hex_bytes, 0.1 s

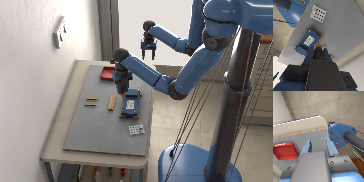R 79 1357 1815, 0 100 0, 99 0 -10, 50. L -68 1262 1404, 0 100 0, -92 0 -40, 33. Base. Camera 1468, 0 67 74, 100 0 0

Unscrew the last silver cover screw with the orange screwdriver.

6FB7B47A78008008001528A288E79C7C87AA739FFF800800800
